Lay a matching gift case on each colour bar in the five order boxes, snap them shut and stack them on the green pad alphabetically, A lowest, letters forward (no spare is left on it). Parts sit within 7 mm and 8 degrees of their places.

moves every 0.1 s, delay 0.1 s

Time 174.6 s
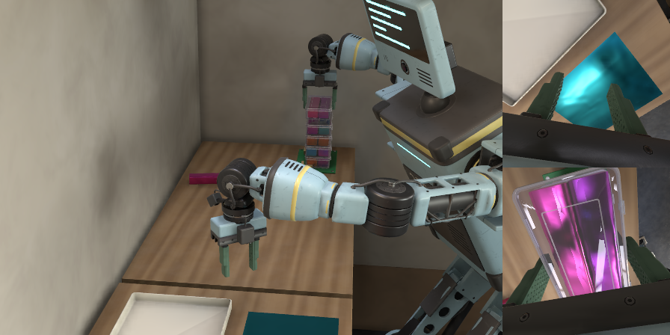C521 R557685865500600500599500487087e623642825 L491697603500600500590500543054e565651585

R500507500
R500503500
hold
hold
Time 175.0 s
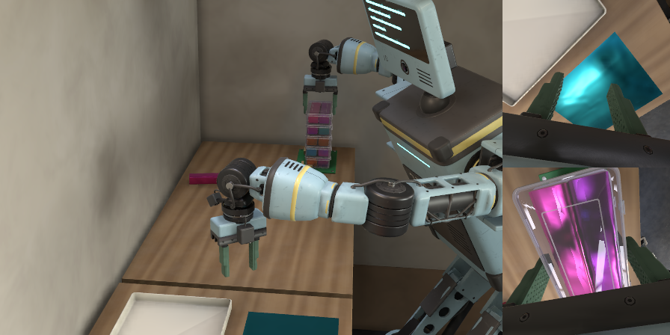C521 R558690865500600500599500487087e623642826 L491697603500600500590500543054e565651585

R500501500500500500515
hold
hold
hold
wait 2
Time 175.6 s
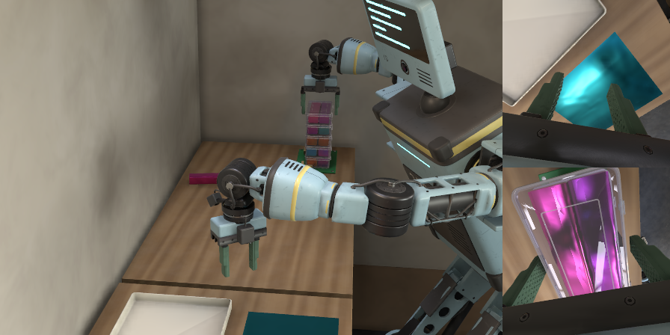C521 R558690865500600500599500487102e623642826 L491697603500600500590500543054e565651585

R500496500
R500490500
R500479499
R501466498
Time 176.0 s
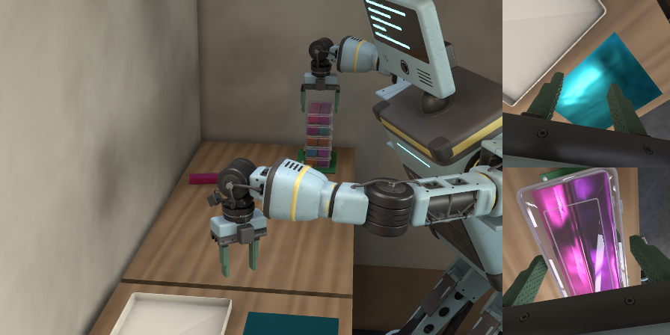C521 R558688865500600500599500487102e623642825 L491697603500600500590500543054e565651585

R505461489e505477494
R510464475e517468488
R515473462e527474485
R519485454e533487485
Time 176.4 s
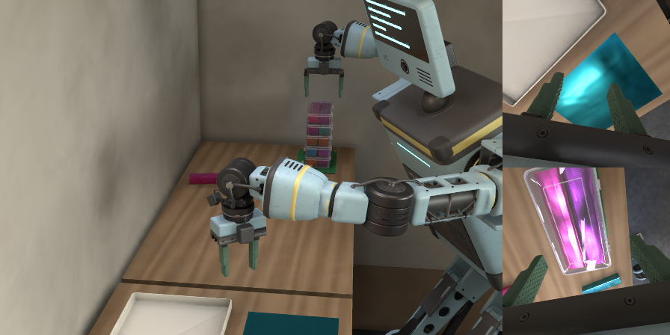C521 R561672858500600500599500487102e626632823 L491697604500600500590500543054e565651586

R520494451e535496485
R521498450e533505488
R520500452e529508489
R517501458e524505489
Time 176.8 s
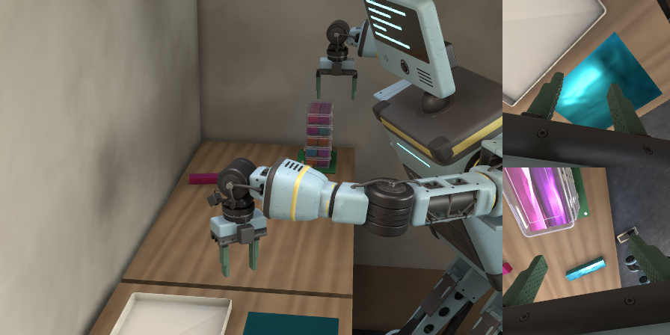C521 R569669837500600501599500487102e640630816 L491697603500600500590500543054e565651585

R513501468e517502491
R508501479
R505501489
hold
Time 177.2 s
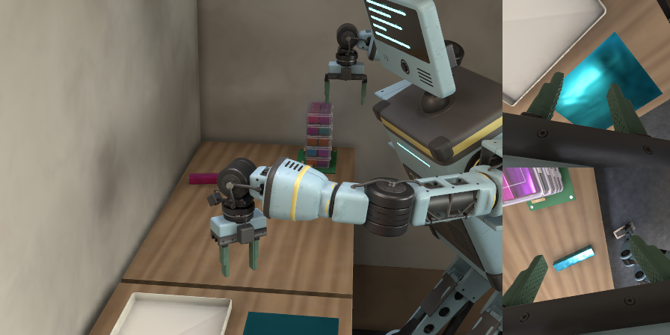C521 R574669825500600500599500487102e648631812 L491697603500600500590500543054e565651585

R500500499
hold
hold
hold
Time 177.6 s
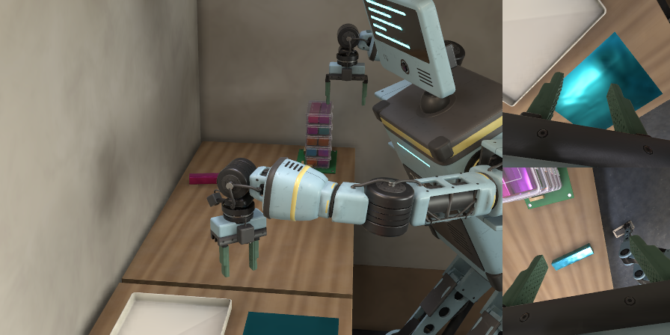C521 R574669824500600500599500487102e649631812 L491697603500600500590500543054e565651585

hold
hold
hold
hold
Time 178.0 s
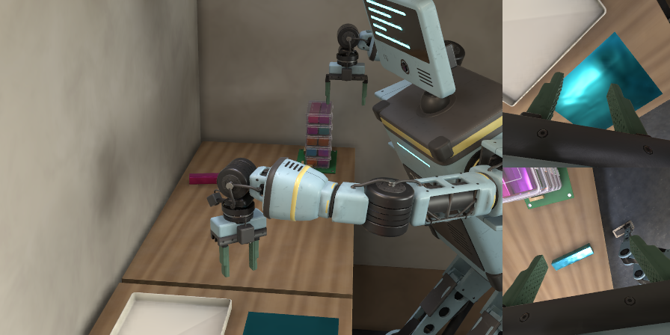C521 R574669824500600500599500487102e649631812 L491697603500600500590500543054e565651585

done
